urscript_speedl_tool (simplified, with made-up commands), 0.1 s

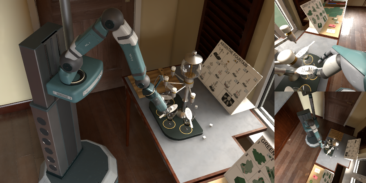R 201 1217 1214, 42 75 51, 36 38 -85, 14, tips 16 27 124, 15 67 125, 7 43 74. Base. Camera 1415, 2 67 74, 100 -4 0

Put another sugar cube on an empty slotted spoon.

speedl(in_tool([-0.002, 0.006, -0.003, 0.05, -0.08, 0.19]), a=5)
rq_move(218)
set_thumb([0.000, 0.000, 0.000])
set_index([0.000, 0.000, 0.000])
set_middle([0.000, 0.000, 0.000])
set_base([0.000, 0.000, 0.00])
